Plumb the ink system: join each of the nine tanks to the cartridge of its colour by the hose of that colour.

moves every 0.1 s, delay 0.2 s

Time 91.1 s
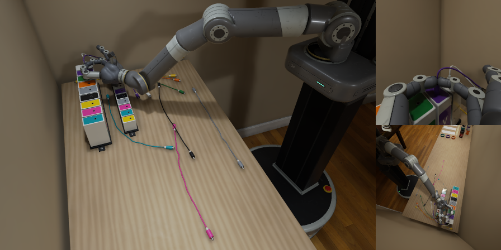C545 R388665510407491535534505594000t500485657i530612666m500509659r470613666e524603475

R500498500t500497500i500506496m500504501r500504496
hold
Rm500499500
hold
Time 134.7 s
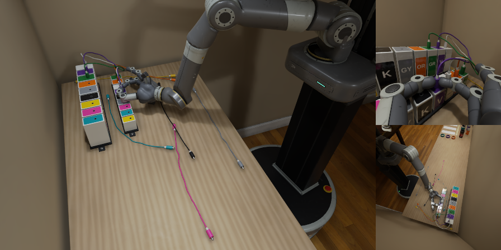C545 R425685497406507534534496594007t500481658i530594676m500511660r470594676e525588468

Rt500493500i500509496m500510500r500509496
Rt500485500i500519490m500517500r500519490
Rt500487500i500518490m500513500r500517490
Rt500495500i500516490r500516490
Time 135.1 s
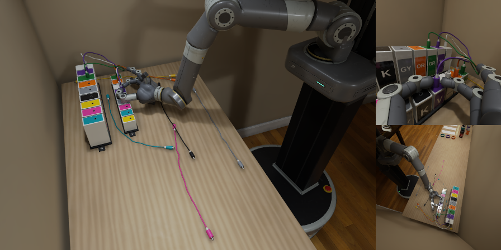C545 R425686498406507534534496594019t500476658i530599674m500518660r470599674e525588468

Ri500513491r500512491
Ri500510492r500510492
Rt500501501r500506495
Ri500503497r500504497
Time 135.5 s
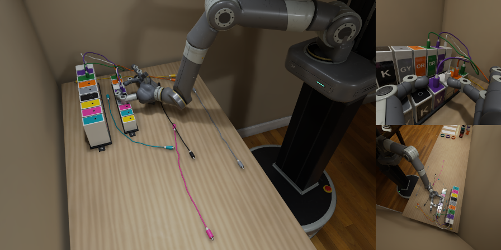C545 R425686498406507534534496594037t500468657i530620661m500528660r470619661e525588468

hold
R500499500
hold
R500499500
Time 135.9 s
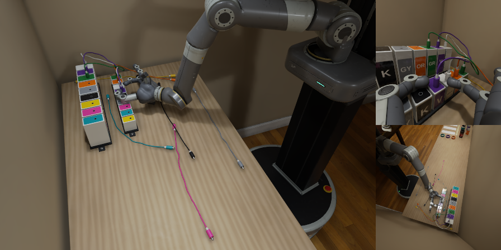C545 R425686498406507534534496594036t500469658i530624657m500528660r470625657e525588468

R500499500
R504498497
R512496491
R516493484497500497500
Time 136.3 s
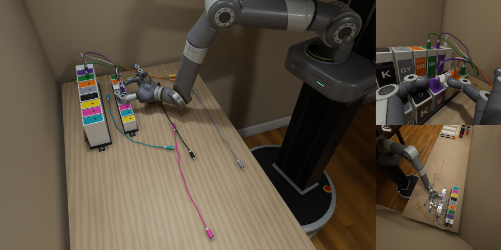C545 R425685498406507534534496594036t500469658i530624657m500528660r470625657e525588468

R516490477492501494500
R515488475488501491500
R513487476486501489500
R513486478486502488500
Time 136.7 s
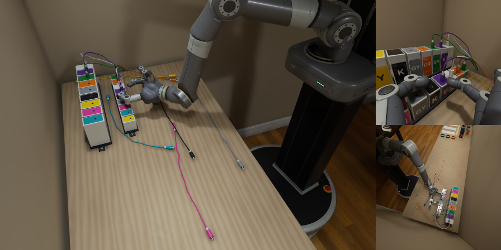C545 R432682490407516534535502594036t500469658i530624657m500528660r470625657e527580466

R514486480486502488500
R515485485487500488500
R516485492489498486500
R516484500491497485500
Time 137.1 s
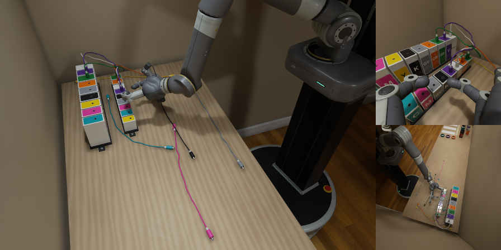C545 R438677481412536531538514592036t500469658i530624657m500528660r470625657e535561466

R517484504494496485500
R517486509495495486500
R517488512495494486500
R517491514495494485500
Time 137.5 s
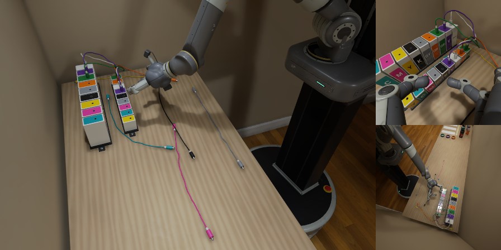C545 R446670480422559521537517591036t500469658i530624657m500528660r470625657e545544471

R516494515495495485500
R515496515494495486500
R515498516493496486500
R515500517492496486500
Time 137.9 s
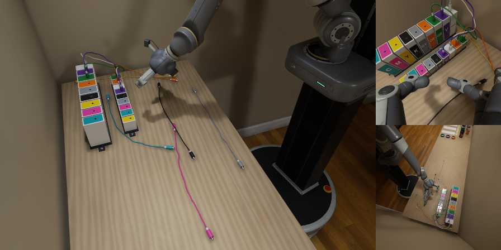C545 R454667485435576510533517593036t500469658i530624657m500528660r470625657e554534478

R514502515491496487500
R512502515491497487500
R511503515491497486500
R510504513492497486500
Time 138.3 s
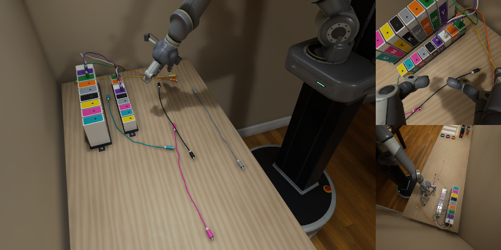C545 R461668491451587497532521592036t500469658i530624657m500528660r470625657e558531488

R510505512492497486500
R510505512492497486500
R509506512493497486500
R509508512494497485500e485519513
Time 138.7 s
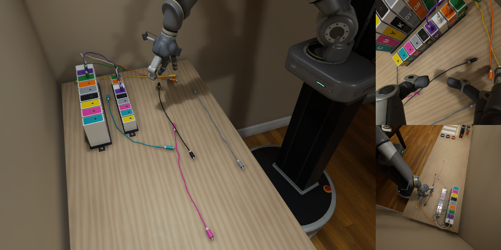C545 R466669496471594484533526591036t500469658i530624657m500528660r470625657e556534495

R509509511494497484500
R510512511494497484500
R511515512494497485500
R512517512494498487500
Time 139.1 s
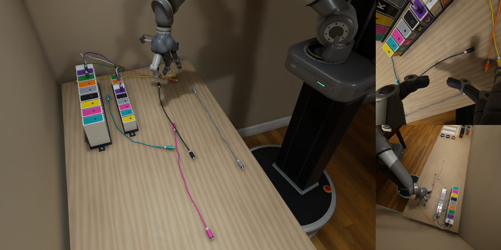C545 R470672501491596475535526590036t500469658i530624657m500528660r470625657e550542500

R513520512496499491500
R511520510
R508516507500499499500
R505510504
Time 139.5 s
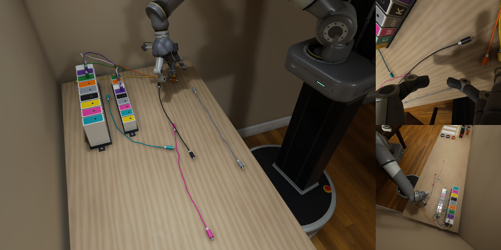C545 R476681507511594468537526589036t500469658i530624657m500528660r470625657e543553505

R502504501500500500500
hold
hold
hold
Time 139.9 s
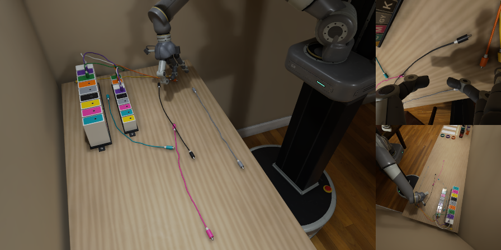C545 R478685508511594468537526589036t500469658i530624657m500528660r470625657e542556507

R499511500
R499522500
R499522500
R499514499
R499506494
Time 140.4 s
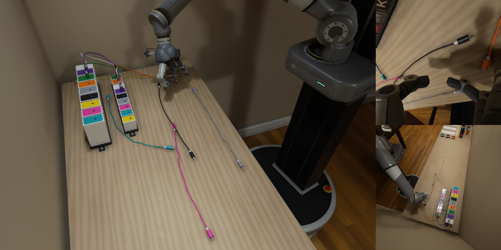C545 R478689508511594468537526589036t500469658i530624657m500528660r470625657e541559507

R497502488
R495501484
R494500483
R495500485
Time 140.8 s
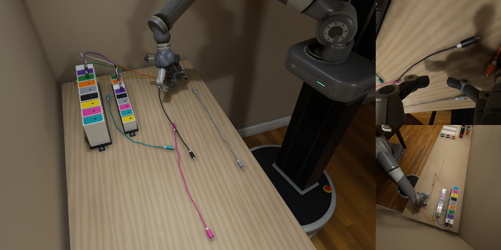C545 R477693506511594468537526589036t500469658i530625657m500528660r470625657e539562506

R497498490
R500490497
R501483502
R501487503
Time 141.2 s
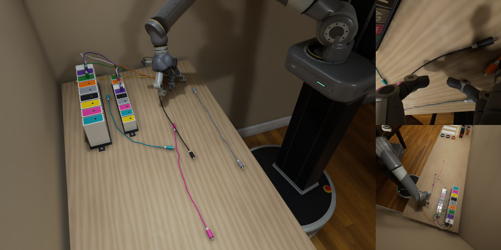C545 R475693499511594468537526589036t500469658i530625657m500528660r470625657e538561503

hold
R500500500
hold
hold
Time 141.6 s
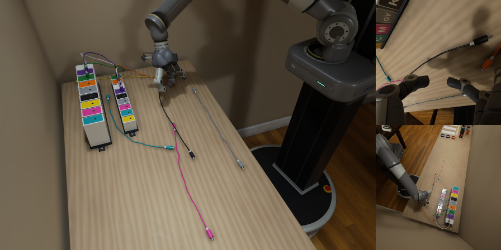C545 R475688500511594468537526589036t500469658i530625657m500528660r470625657e539558502

hold
R501500513505505500500
R502500527509510500500
R504500535511513499500e503494498
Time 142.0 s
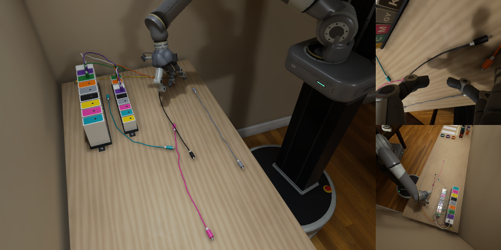C545 R475688500511594468537526589036t500469658i530625657m500528660r470625657e540558502

R504502537511513499500
R502505533512513500500
R502507526512513500500
R502510521510510500500
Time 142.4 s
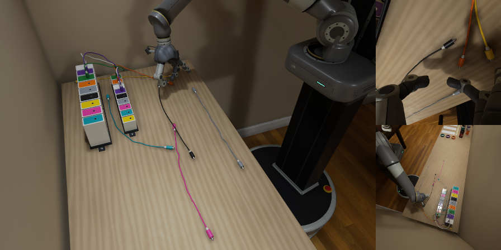C545 R476689514507598481552513584036t500469658i530625657m500528660r470624657e541556501

R501512520507507500500
R501511517504504500500
R501509511
R501505506
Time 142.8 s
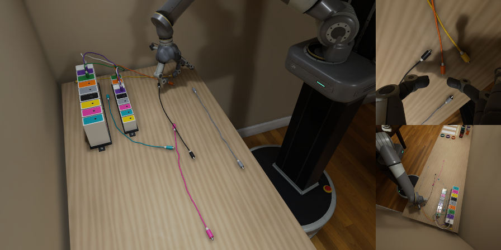C545 R477693525505600494565501576036t500469658i530625657m500528660r470624657e539557498

hold
hold
hold
hold
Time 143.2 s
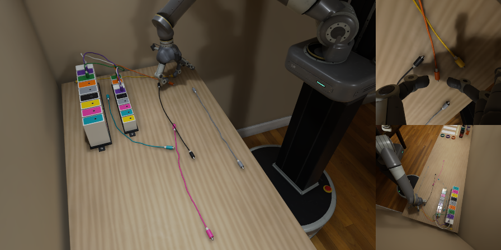C545 R477696529505600495566500575036t500469658i530625657m500528660r470624657e538559499

R500507499500499500500t500504500m500496500
R500515499t500505500m500495500
R500517499t500505500m500495500
R500513500t500504500m500495500
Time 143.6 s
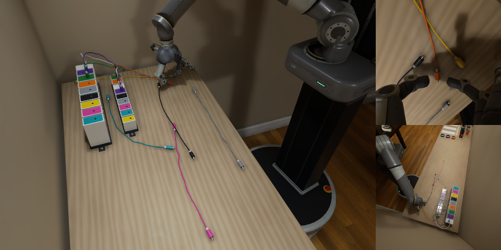C545 R477697528505600495566500575035t500469658i530625657m500528660r470624657e537560499

R501508500m500495500
R500505500t500503500m500495500
Rt500503499m500495500
Rt500503500m500495500
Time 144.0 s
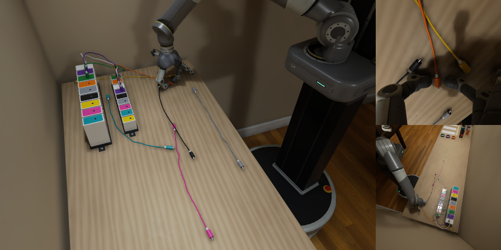C545 R477703528505600495565500576023t500474658i530625657m500521660r470624657e536564499

R501502500t500504500m500495500
Rt500504500m500496500
R501502500t500504500m500496500
Rt500504500m500499500
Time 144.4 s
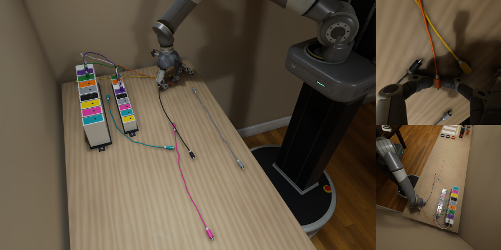C545 R477703528505600495565501576014t500478658i530625657m500515660r470624657e536564499

R501503500t500506497i500497503m500488494r500498501
R501502500t500514491i500493506m500476484r500495504
R501497500t500519487i500493506m500468475r500493506
R501489499i500493506m500470477r500492506
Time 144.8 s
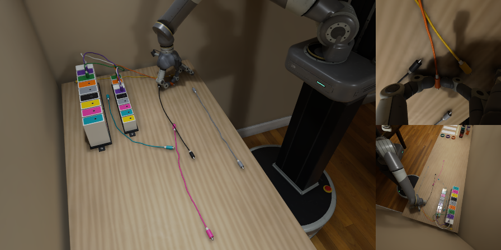C545 R477703528505600495565501576008t500481657i530624657m500513659r470624658e536564499

R500478499t500521488i500492506m500468477r500492506
R500471500i500492506r500492506
R500480500t500520488i500492506r500492505
R500494500i500492505m500468475r500492505
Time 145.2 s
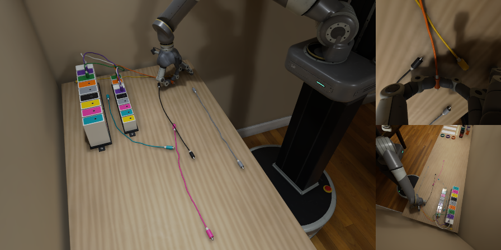C545 R477698528505600495565500576005t500483656i530617664m500511659r470614665e537561498

Ri500492505r500492505
Ri500493504r500492505
Ri500492504r500493504
R500497500500499501500
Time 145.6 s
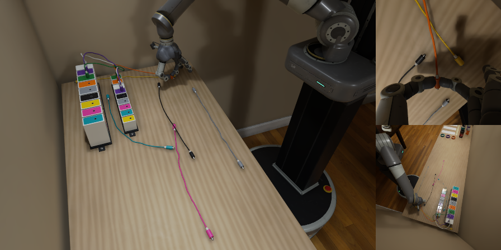C545 R477693528505600495565500576005t500483656i530606671m500511659r470605671e538558498

R501482500501499504500i500495503
R501466500502500507500i500495502r500498500
R500457498503500511500e528459496
R496456496504500515500r500498501
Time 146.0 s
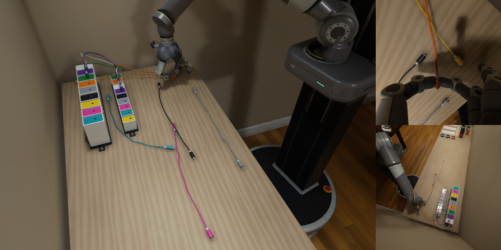C545 R477690528503600496565502576005t500483656i530599675m500511659r470599675e540554497

R491460494504500517500
R486466491504500517500
R480472489505499517500
R474477487506499517500
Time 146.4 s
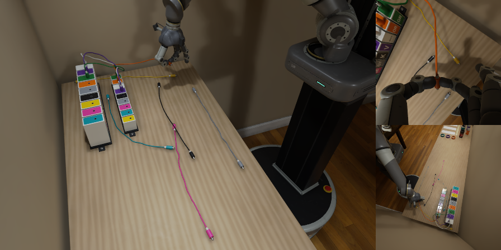C545 R475672527481598501563512577005t500483656i530595676m500511659r470596676e554537495

R470482484506499516500
R466487481506498516500
R462490480507498517500
R459490480508498517500
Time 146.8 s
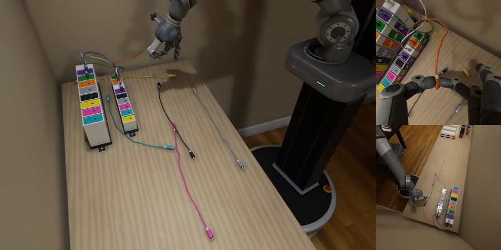C545 R463661521457590508558521579005t500483656i530595676m500511659r470596676e560530492

R457490478507499517500
R456490477505499517500
R458490479504500517500e484514495
R462491481502502518500e483516495
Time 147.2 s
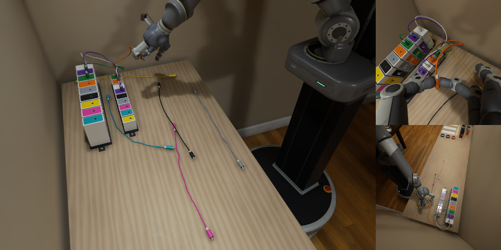C545 R445656512436575515550526583005t500483656i530595676m500511659r470596676e556532488

R465492482503502519500
R467494483504501518500
R468494485507500516500
R470495485510499515500
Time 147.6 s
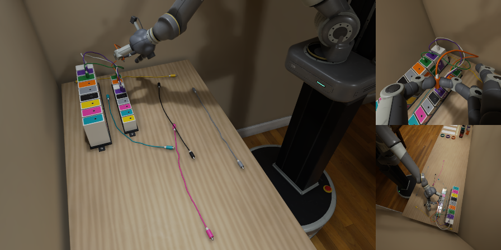C545 R428651503419555520543534583005t500483656i530595676m500511659r470596676e549539486

R471497484512499514500
R471499486514500513500
R469504487515501511500
R469510486515502509500
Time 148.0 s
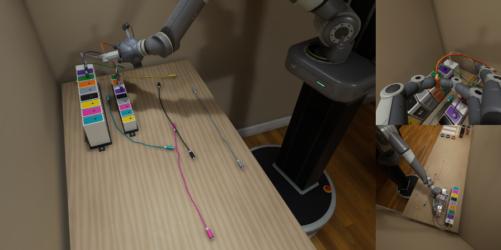C545 R416648497410536524536533587005t500483656i530595676m500511659r470596676e541549480

R470520487516502508500
R473528489515502506500t500521487m500467475r500499500
R482529493510501503500
R491524496505500500500
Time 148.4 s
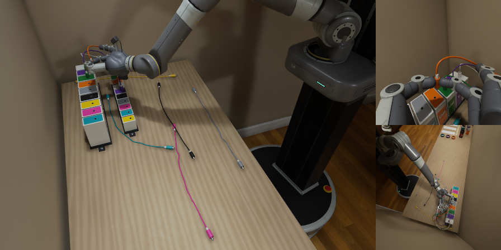C545 R402650491406515531533518593005t500483656i530595676m500511659r470596676e531568471

R497517499
R498513500
R499508500
hold
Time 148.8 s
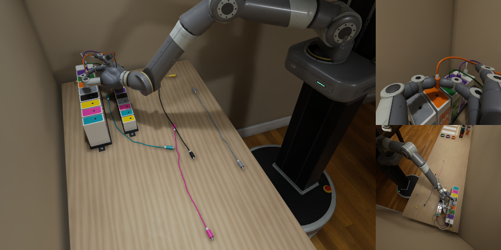C545 R395662489406508534534507594005t500483657i530595676m500511659r470595676e526583468

hold
hold
hold
hold
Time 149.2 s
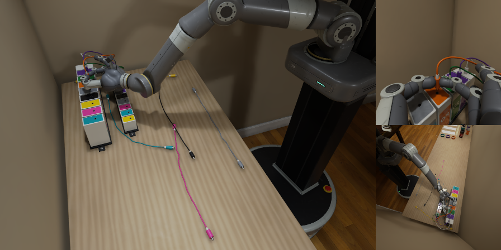C545 R395664489406508533534507594005t500483657i530595676m500511659r470595676e526584468

R500503500
R499506499501500500500
R499506500
R500504500
R500504500
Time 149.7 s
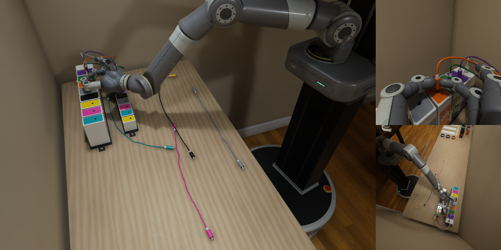C545 R395665489406508533534506594005t500483657i530595676m500511659r470595676e526586468

R500506500
R500508500
R500509500
R500512500500500500500
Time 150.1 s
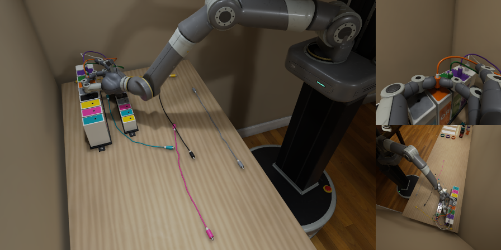C545 R395667489406508534534506594004t500483657i530595676m500511660r470595676e525588468

R501516500
R501520500
R501523500
R501523500
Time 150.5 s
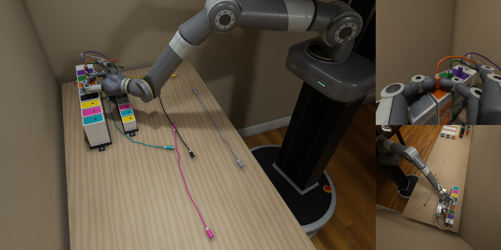C545 R395668489406506533534506594004t500484656i530595676m500511660r470595676e525591468

R500518500
R500511500
R500504500
R500503500
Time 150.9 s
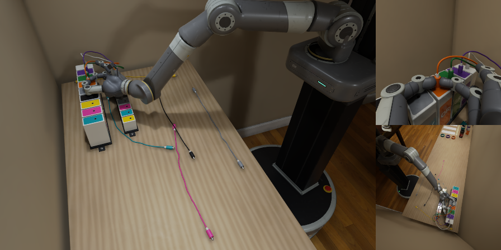C545 R395670489406506533534506594004t500484656i530595676m500511660r470595676e525592468

R500503500t500521487m500466474
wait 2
R500502501t500518489i500503499m500469477r500503499
Rt500506495i500514493m500487489r500514492
Rt500492501i500521488m500509498r500521488
R500501500t500486501i500516490m500517500r500521487
